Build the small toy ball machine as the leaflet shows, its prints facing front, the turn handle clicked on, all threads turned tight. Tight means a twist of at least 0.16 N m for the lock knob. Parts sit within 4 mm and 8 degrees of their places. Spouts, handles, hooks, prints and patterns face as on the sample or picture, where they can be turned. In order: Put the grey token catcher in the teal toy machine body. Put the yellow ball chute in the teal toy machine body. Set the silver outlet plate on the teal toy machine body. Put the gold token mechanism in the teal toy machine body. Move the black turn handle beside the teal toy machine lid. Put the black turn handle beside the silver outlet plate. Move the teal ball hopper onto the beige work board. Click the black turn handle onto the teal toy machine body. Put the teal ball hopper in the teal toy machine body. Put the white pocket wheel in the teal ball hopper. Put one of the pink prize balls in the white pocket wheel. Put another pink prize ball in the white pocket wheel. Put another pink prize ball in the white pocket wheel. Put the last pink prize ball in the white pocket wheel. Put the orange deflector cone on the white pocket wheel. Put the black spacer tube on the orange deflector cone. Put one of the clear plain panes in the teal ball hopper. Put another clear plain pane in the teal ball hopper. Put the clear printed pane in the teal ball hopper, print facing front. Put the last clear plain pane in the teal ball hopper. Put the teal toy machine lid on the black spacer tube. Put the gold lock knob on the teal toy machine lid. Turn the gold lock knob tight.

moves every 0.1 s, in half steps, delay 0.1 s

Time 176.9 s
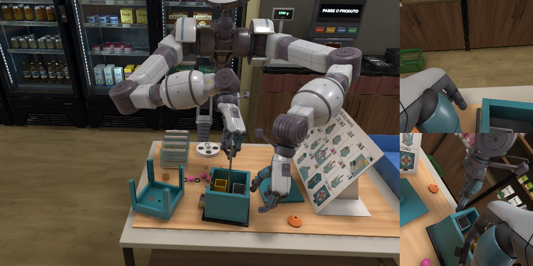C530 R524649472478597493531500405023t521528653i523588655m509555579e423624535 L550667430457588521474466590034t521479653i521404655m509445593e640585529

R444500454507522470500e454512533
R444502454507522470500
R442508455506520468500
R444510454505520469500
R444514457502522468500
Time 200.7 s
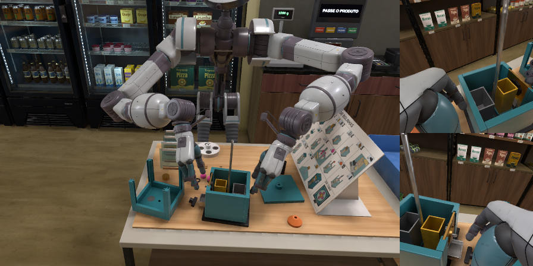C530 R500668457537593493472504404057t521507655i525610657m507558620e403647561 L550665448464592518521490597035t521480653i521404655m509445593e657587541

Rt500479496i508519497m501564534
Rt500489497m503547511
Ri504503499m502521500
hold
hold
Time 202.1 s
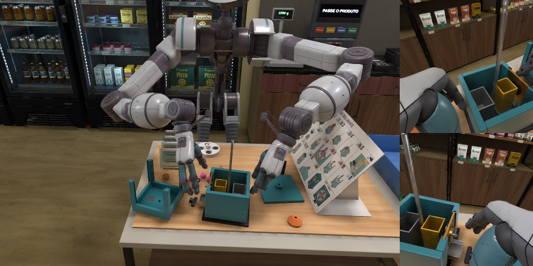C530 R500666457537593494473505404116t521490653i533625655m509628654e403644559 L551665450465592518522490597035t521480653i521404655m509445593e660587543

R493430492508500502500t500512500i500494498m500489500e507462470 L552486562493506488500
R484430489508498505500t500511500m500489500 L561488573493508485500
R475434482508498505500t500510500i500497499m500489500 L563488576492508484500
R466442474508500505500t500511500i500494500m500489500 L564486578492506484500e561484570
R458452469509500504500t500511500i500491500m500489500 L565488580492506484500e558484572
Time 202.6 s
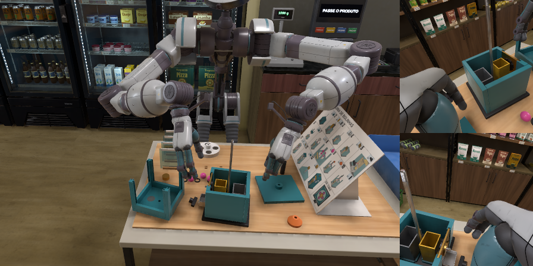C530 R496650455534594500473510404086t521508653i533615654m509613654e404636553 L565662465476596513526494596035t521480653i521404655m509445593e672583555

R450464465509500504500t500510500i500489500m500489500 L565488580492508484500e556490576
R446468461507498503500t500509500i500489500m500489500 L565486580492508484500e553494580
R443482460507498503500t500508500i500489500m500489500 L565486580492508484500e551500584
R442496458507500503500t500508500i500489500m500489500 L562490579493508485500e546504584
R441500456507500503500t500508500i500489500m500489500 L556488569494506487500e542500580
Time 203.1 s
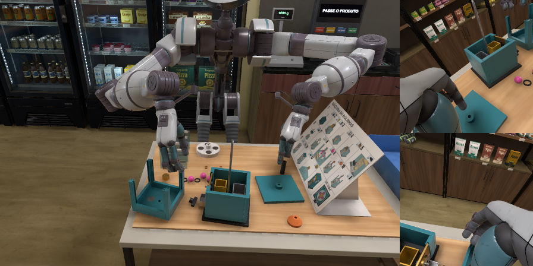C530 R483641446532595507474516405055t521522653i533599655m509595654e403628550 L582659485490599505531498595035t521480653i521404655m509445593e686581575

R442508458508500505500t500509500i500489500m500495500 L547492558495506489500
R443518460508500505500t500502500i500494500m500495500 L538494543497504490500
R446526461508500505500t500503500i500495500m500497500 L525496529499502494500
R452542464507500503500t500502499i500499499m500498499 L514498515500502496500
R460552468507498503500t501514497i500493499m500494498e505498497
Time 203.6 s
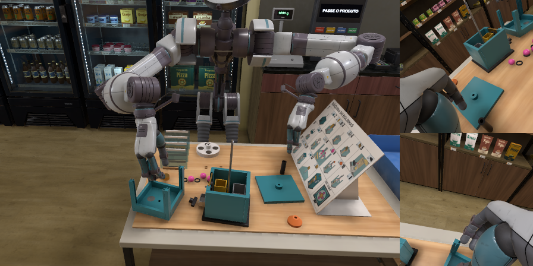C530 R467645435529595515473523406033t521531653i533585655m509584655e405625547 L594657499499600500535500594035t521480653i521404655m509445593e694583593

R467562476508498505500t500502500i500498500m500499500 L500500500500500500500
R474564481508500505500t501507499i500497500m500496500
R484572489507500503500t499494501i500502500m500502501
R491568494505500504500i500501501
R497558495505500504500
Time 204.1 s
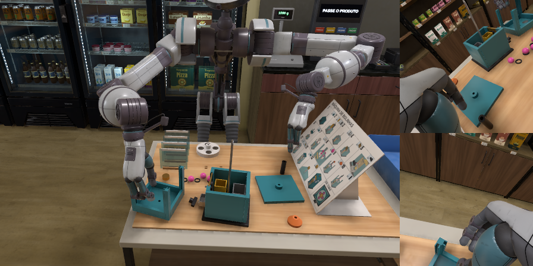C530 R460660430526594522474529408022t522538652i533582654m509580654e407627546 L594657500500600500535500594035t521480653i521404655m509445593e694583593

R501548497504500502500
R500528500
hold
hold
hold
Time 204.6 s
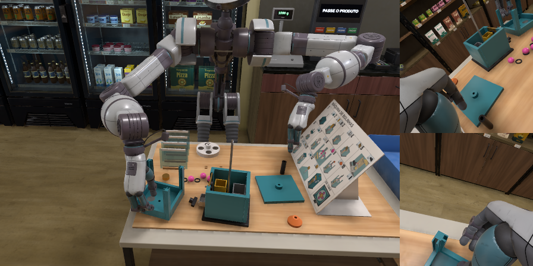C530 R460670430525594524474531409029t521533653i533583655m509583654e409630546 L594657499500600500535500594035t521480653i521404655m509445593e694583593

hold
R496522505
R490542511
R489560509
R493560504e499518510
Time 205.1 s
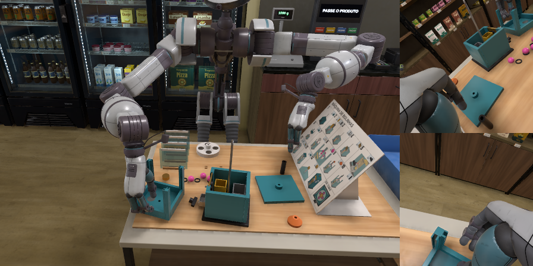C530 R459674431524594524473530409029t521533653i533583655m509583654e408632547 L594657500499600500535500594035t521480653i521404655m509445593e694583593

R499552503e500512504
R501536502
R500518500500500500500
R500504500
L500500500
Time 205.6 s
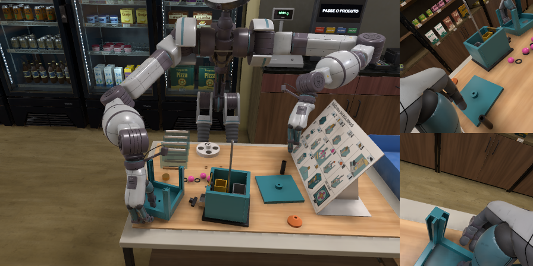C530 R458685432524594524473531409029t521533653i533583655m509582654e408636549 L594657499500600500535500594035t521480653i521404655m509445593e694583593

hold
Rt500501500i500497499m500499500
Rt500504500i500493499m500496500
hold
Rt500504500m500496500
Rt500503500i500496500m500496500
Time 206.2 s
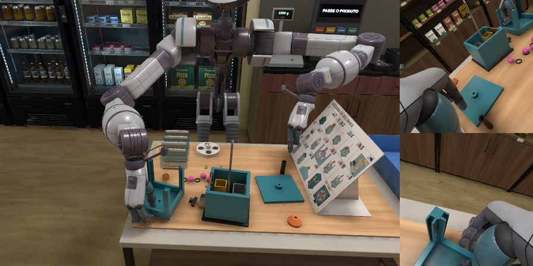C530 R458685432524594524473531409021t521537653i533577654m509579654e408636549 L594657499500600500535500594035t521480653i521404655m509445593e694583593

Rm500496500
Rt500503500i500497500m500495500
Rt500503500i500496500m500495500
Rt500503500m500495500
Rt500503500i500496500m500495500
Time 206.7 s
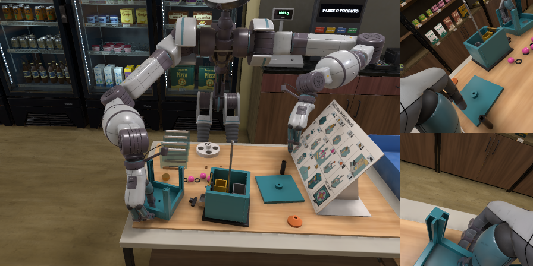C530 R458685432524594524473531409011t521541653i533572654m509572654e408636549 L594657499500600500535500594035t521480653i521404655m509445593e694583593

Rt500499500i500501500m500499500
Rt501512496i499495498m499495497
Rt503526491i498489496m499489494
Rt504535485i497483493m499484491
hold
Rt504533486i497483493m498483492
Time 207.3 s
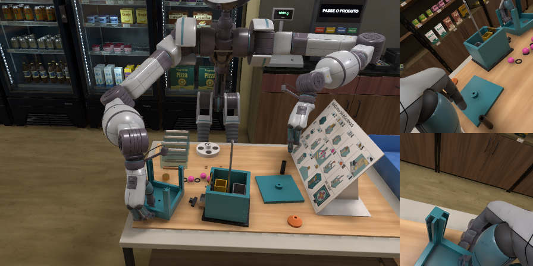C530 R458685432524594524473530409005t522544652i533569654m510570654e408636549 L594657499500600500535500594035t521480653i521404655m509445593e694583593

hold
hold
Rm498483491
hold
hold
R500486500
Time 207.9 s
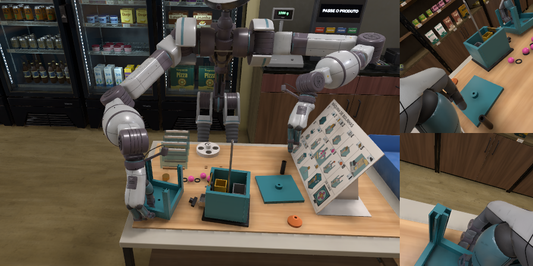C530 R458685432524594524473530409005t522544652i534569654m510570654e408636549 L594657499500600500535500594035t521480653i521404655m509445593e694583593

R500472500
R500454500
R503444501502498499500
R504440502503496501500
R507448503
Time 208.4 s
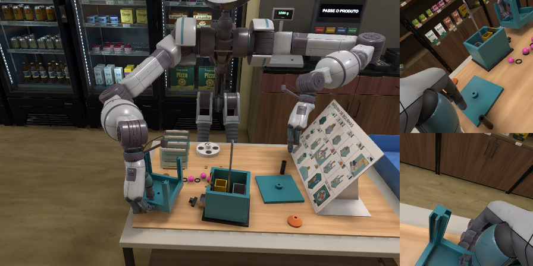C530 R459675432524594524474531408005t522544652i534569654m511570654e407633548 L594657499500600500535500594035t521480653i521404655m509445593e694583593

R504468502
R503488501
hold
R500498500
R501496502
R505484504500500500500
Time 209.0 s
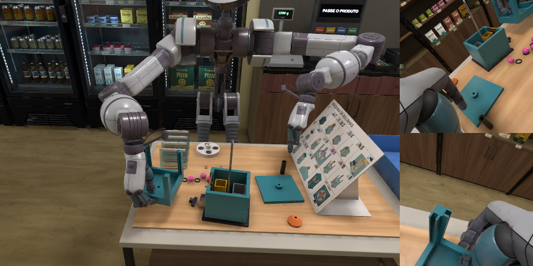C530 R459670432523594525475531408005t522544652i534569654m511570654e407630547 L594657499500600500535500594035t521480653i521404655m509445593e694583593

R512470509498500501500
R526454519496500500500
R539444530494498501500
R556442543493498504500e487488506
R572446552495498503500e492490502
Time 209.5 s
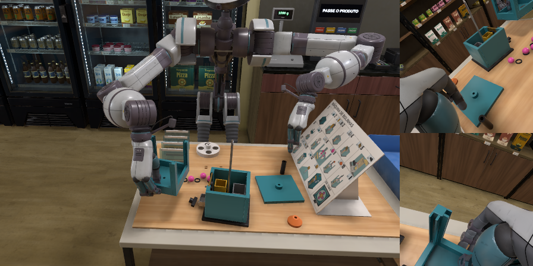C530 R466660437522595521475526407005t522544652i534569654m511570654e406629548 L594657499500600500535500594035t521480653i521404655m509445593e694583593

R585458559498496501500e502496496
R588468561500494500500
R591476562503492501500
R591480562504492500500
R591486562503494498500
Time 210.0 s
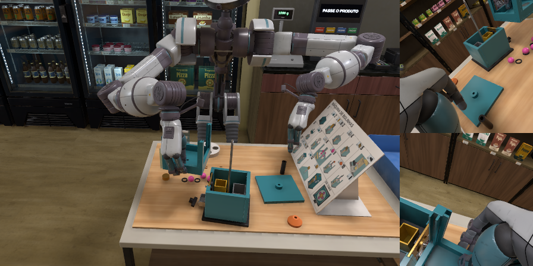C530 R487651452520596519479523405005t522544652i534569654m511570654e406629547 L594657499500600500535500594035t521480653i521404655m509445593e694583593

R591490562503494498500t505533486m497482490e527510483
R591494562502492499500e531508481
R594492562502492499500e537508480
R592496563503492501500e541512480
R592498563504492500500e547512476
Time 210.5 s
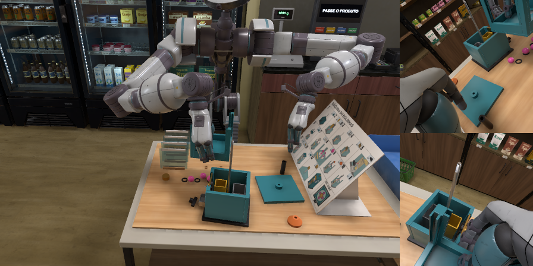C530 R511649468519596520484523404005t522544652i534569654m512570654e414632543 L594657499500600500535500594035t521480653i521404655m509445593e694583593

R591504562504494500500e549516477
R591506562502494499500e552516478
R588516561502492499500e552520482
R588526561502492499500e554524486
R584538557502494499500
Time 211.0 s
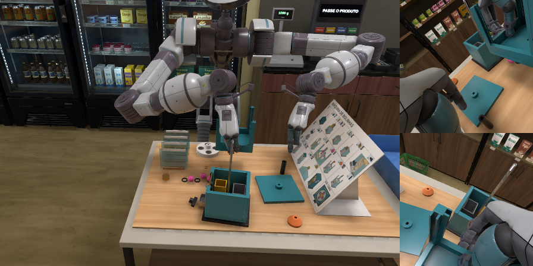C530 R535652484518596522491524403005t522544652i534569654m512570654e426636538 L594657499500600500535500594035t521480653i521404655m509445593e694583593

R579554553503494501500
R565572545504492500500
R551582534502492499500
R530586522502494499500e507540519
R516576511502496499500e498530520
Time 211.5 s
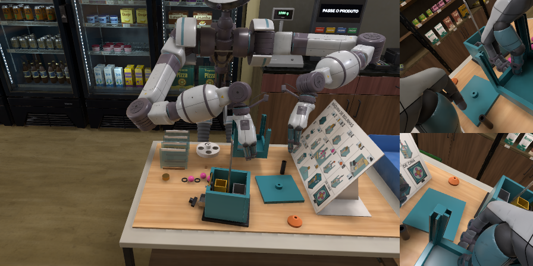C530 R552669496516596524497525403005t522544652i534569654m512570654e438646538 L594657499500600500535500594035t521480653i521404655m509445593e694583593

R504558502502496499500e494522518
R501540502e494518513
R500520500e495510508
R500504500e497502502
hold
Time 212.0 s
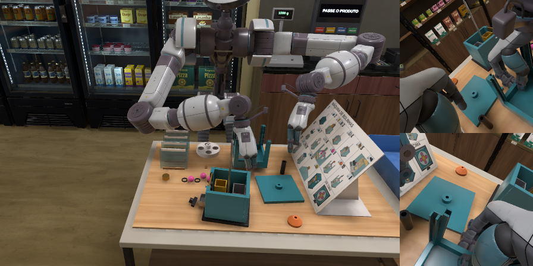C530 R553680496516596525499525403005t522544652i534569654m512570654e438651542 L594657499500600500535500594035t521480653i521404655m509445593e694582593

hold
R500504500500500500500t506533486i497485494m495481490
R499510498
R497512499498500501500
R498510501i496483493m502486492
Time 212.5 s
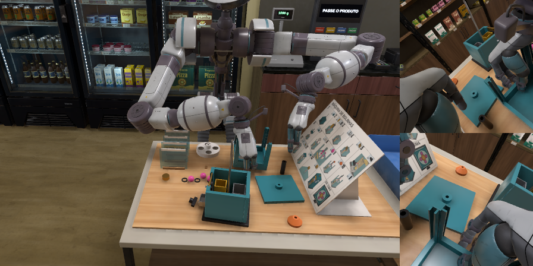C530 R553682496516596524499524403004t523544652i534570655m504567653e437652542 L594657499500600500535500594035t521480653i521404655m509445593e694583593

R501508502t504533485m503488493
R500508500
R499506498
Rt503532486i497482492m500486492
R500502500
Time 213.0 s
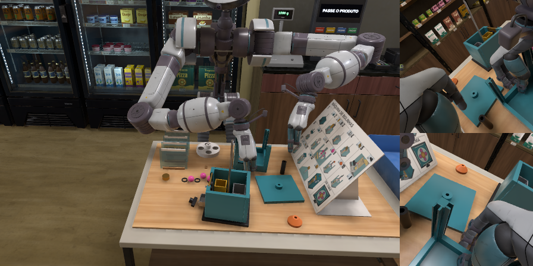C530 R553684496515596523499524403004t524544652i533570655m508568654e437653543 L594657499500600500535500594035t521480653i521404655m509445593e694583593

hold
hold
hold
R500500500500498500500t501517494i498491497m499492496
Rt501500500i499500500m500499500
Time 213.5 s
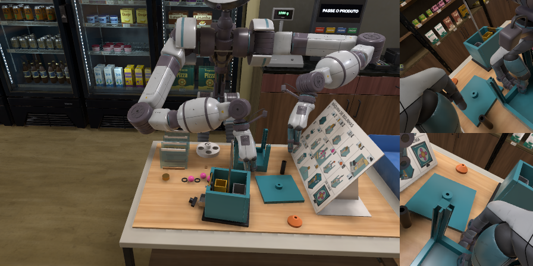C530 R553684496515596523499524403005t524544652i534570654m509569654e437653543 L594657499500600500535500594035t521480653i521404655m509445593e694583593

R498500501500500500500t500499500i500501500m500501500
hold
Rt500501500i500501500m500501500
Rt500500499i500501500m500501500
Rt500496500i500506500m500506500
Rt498494500i500507500m500510500
Rm500508500
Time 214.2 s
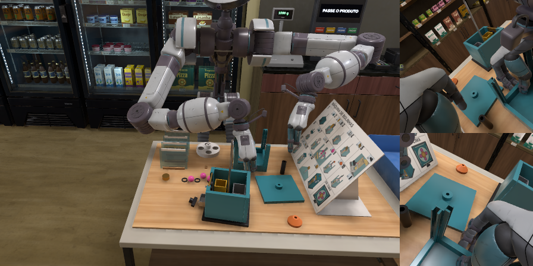C530 R553684497515596523499524403011t524540652i534573655m509572654e437653543 L594657500500600500535500594035t521480653i521404655m509445593e694583593

Rt498499500m500503500
hold
hold
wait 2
R500494500
R500486500
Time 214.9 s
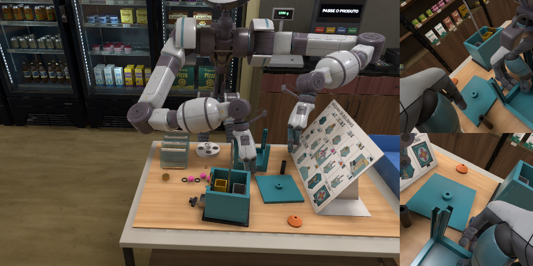C530 R553684496515596523499524403021t522537653i534579655m509578654e437653543 L594657499500600500535500594035t521480653i521404655m509445593e694583593

R502474499
R500466500
R500458500
R500456500e504478484
R500464500e502480485
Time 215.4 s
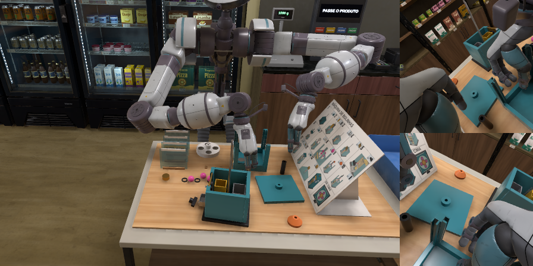C530 R553676496516596523499524403021t522537653i534579655m509578654e437651541 L594657499500600500535500594035t521480653i521404655m509445593e694583593

R500482500
hold
R500498500
hold
R500488500 Lt500497500i500504500
R499466498503498498500 Lt500495500i501505500
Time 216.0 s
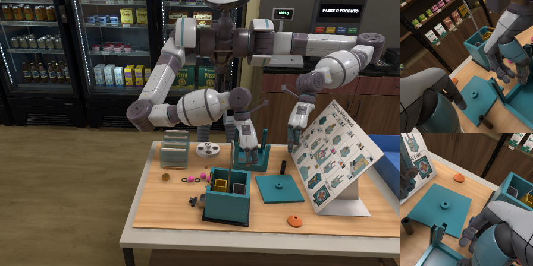C530 R553673496515596523499524403021t522537653i534579655m509578654e438648539 L594657499500600500535500594035t521480653i521404655m509445593e694583593

R495442496505496497500 Li501505500
R486422492509496495500 Lt500496500i501505500
R470414485510496494500e483460487 L495490499t500496500i500505500
R450412476510496494500e469456491 L485470495t500496500
R434420468510494494500e457460498 L462458488499498498500t500499500i500501500
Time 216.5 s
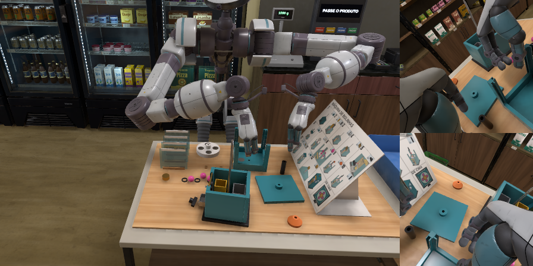C530 R550657495518594528503528404021t522537653i534579655m509578654e437642536 L594656499499600500535500594025t521474653i522411655m509445593e694582593

R419436463512494493500e448468506 L434462479t500496499i500505499m500500499
R409450457512496493500 L410472471501498497500t500499500i500501500m500500501
R404464453512496493500 L395482466501498497500t500498500i500503500m500501500
R401472453512496493500 L390492466500498496500i500498500m500500501e427476383
R401480453510494494500 L390496466498498497500i500499500e424474390
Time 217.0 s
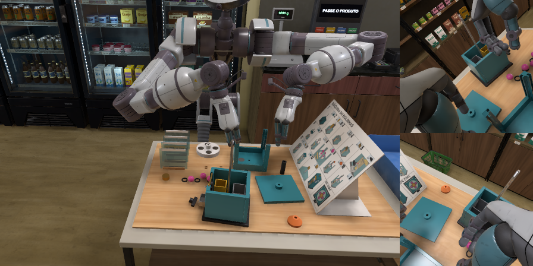C530 R529641486522590538509537408021t522537653i534579655m509578654e424634538 L576648494501600500533500594020t521471653i522415655m509446593e685577574

R399486454510494494500 L390500466e415480395
R400492455510496494500 L390502466499498498500e408486399
R399492454510496494500 L391504463499498498500e405490406
R399502454511494495500 L392510465499498498500e399494411
R398498452511494495500 L393510462497498499500e400498420
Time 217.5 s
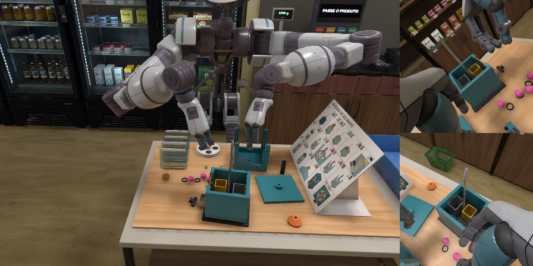C530 R501638473526583549516546413021t522537653i534579655m509578654e410630545 L545648484504600500531499595020t522470653i523414655m509446593e657571543

R398496452510496494500 L393508459496498498500e396502425
R399498454510496494500 L395512458e396506432
R399500454511496495500 L396516456499496498500e393504439
R398496452511496495500 L399520449e395510447
R401498453511494495500e486448492 L403528444497498499500e396518456
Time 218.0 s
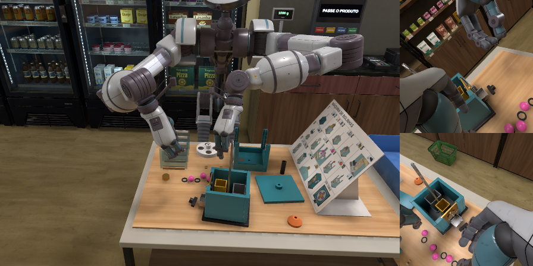C530 R477637463527577558522553418021t522537653i534579655m509578654e407625545 L521651474506600499529499596020t522470653i523414655m509446593e635572528

R406504457510494497500e489450490 L414540440497498499500e402528459
R415496460508496498500e501458486 L426548433496498498500e408534467
R432498469506498499500e510472485 L441558433496498498500e419540474
R453498477504498500500 L454572444497498499500e432546480
R473500486502498499500 L472572461497498499500
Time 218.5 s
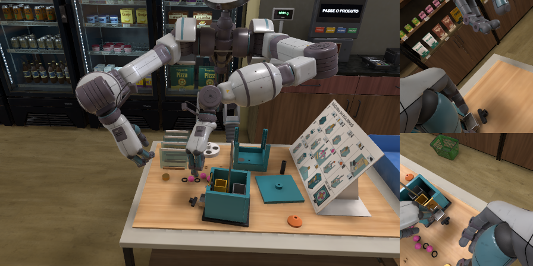C530 R454636452528570565528559424021t522537653i534579655m509578654e406615542 L499662458508600499527499596020t522470653i523414655m509446593e610579518

L488564479
L498546492
R501500502
hold
hold
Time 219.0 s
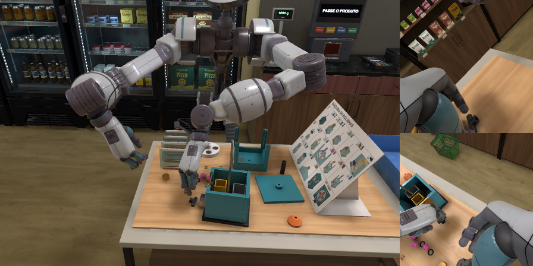C530 R451636451528570566529560425021t522537653i534579655m509578654e407613541 L495675453509600498526500596020t522470653i523414655m509446593e602587516

hold
L500502500
hold
L500502500
hold
hold
